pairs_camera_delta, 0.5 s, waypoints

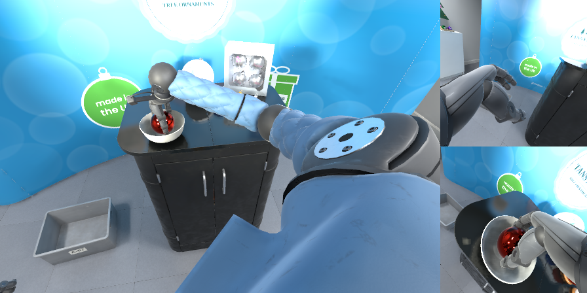R -195 -81 729, 2 75 66, -43 -59 68, 73, tips 17 4 125, 28 93 125, 6 95 124, -14 44 56. L -445 340 475, 39 -7 92, 80 51 -30, 62, tips 17 -7 123, 27 -86 125, 6 -86 125, -16 -87 121. Head -54 44. Camera 1471, 0 -72 -70

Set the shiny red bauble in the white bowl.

R: position x=-1 y=+4 z=+3 rotation rx=+0.0 ry=+0.0 rz=+0.1 grip=-15 thumb thumb_x=-1 thumb_y=+20 thumb_z=+0 index index_x=+3 index_y=-8 index_z=+1 middle middle_x=-3 middle_y=-7 middle_z=+0 ring ring_x=+0 ring_y=-1 ring_z=+0 | L: position x=+0 y=+0 z=+0 rotation rx=+0.1 ry=+0.0 rz=+0.0 grip=-1 thumb thumb_x=+0 thumb_y=-1 thumb_z=+0 index index_x=+0 index_y=+1 index_z=+0 middle middle_x=+0 middle_y=+0 middle_z=+0 ring ring_x=+0 ring_y=+0 ring_z=+0
